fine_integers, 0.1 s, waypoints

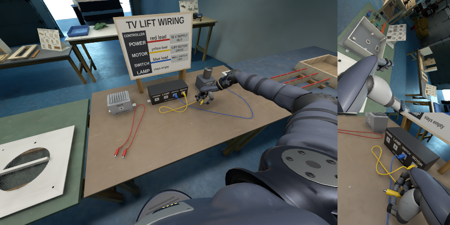R 518 -404 58, -21 29 -93, 81 58 -1, 2, tips 17 34 106, 19 57 108, 6 44 68, -10 41 60, -21 40 54. L 452 469 479, 99 10 -11, 13 -91 40, 96, tips 15 12 123, 21 -106 124, 4 -106 125, -13 -107 122, -28 -104 102. Base. Head -22 49. Camera 122 -29 563, 61 -24 -76, -37 -93 0
51837,-40420,5792,-12834,-24895,-2314,206,1729,3376,10635,1887,5740,10816,613,4426,6759,-968,4149,5998,-2149,3999,5434,45156,46944,47946,21200,5505,19465,9600,1504,1197,12309,2111,-10564,12424,395,-10617,12530,-1256,-10691,12154,-2814,-10438,10222,0,0,0,-3802,8611

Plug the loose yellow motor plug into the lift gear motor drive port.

51830,-41185,5791,-13933,-24344,-2529,0,1815,3595,10545,1941,5385,10623,612,4429,6774,-972,4158,6001,-2072,3972,5371,45108,47042,47909,21201,5508,19463,9600,1503,1195,12310,2112,-10563,12425,395,-10616,12531,-1257,-10692,12153,-2815,-10437,10222,-2,0,0,-3765,8600
